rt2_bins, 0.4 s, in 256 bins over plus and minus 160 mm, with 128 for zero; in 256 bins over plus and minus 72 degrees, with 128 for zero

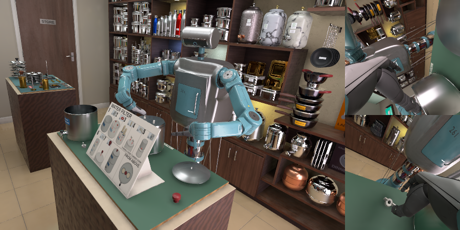R 368 -167 81, -2 -6 -100, -93 38 0, 30, tips 15 16 124, 15 78 125, 7 44 74. L 392 239 195, 14 -92 -37, 99 14 3, 71, tips 16 12 123, 15 -105 124, 6 -44 74. Base. Camera 1108 942 632, -64 -69 -34, -75 66 7

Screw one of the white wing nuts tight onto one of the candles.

0 127 124 94 128 128 128 175 128 128 128 128 128 128 128 128 128 128 128 128 128 128 128 66 128 128 128 128 128 128 128 128 128 128 128 128
